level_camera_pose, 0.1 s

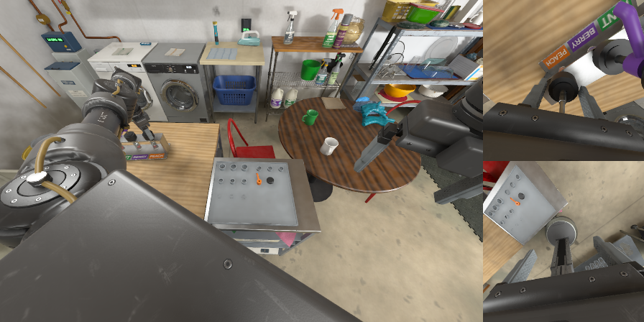R 266 233 138, 0 100 0, 87 0 -50, 110. L -495 592 625, 0 100 0, -72 0 70, 61. Base. Head 30 53. Camera 1592, 0 80 60, 100 0 0
R566558285500600500587500450110 L376648406500600500428500570061 B500500500 E500500

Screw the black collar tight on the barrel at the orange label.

L376648406500600500404500526061
